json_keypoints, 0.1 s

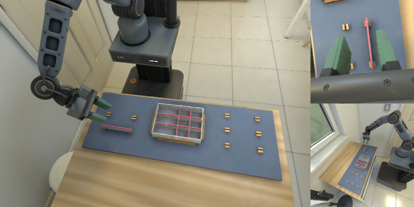R 554 53 141, -4 73 -69, 100 6 -1, 40. Base. Camera 809 346 684, -50 -20 -84, -23 97 -9
{"arm": {"points": [559.4, -33.7, 223.5, 523.9, 51.8, 141.4, 584.1, 55.1, 141.0]}, "base": [0.0, 0.0, 0.000]}

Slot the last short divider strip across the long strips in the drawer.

{"arm": {"points": [560.6, -39.4, 223.6, 525.7, 46.5, 141.6, 585.8, 49.7, 141.5]}, "base": [0.1, 0.0, 0.000]}
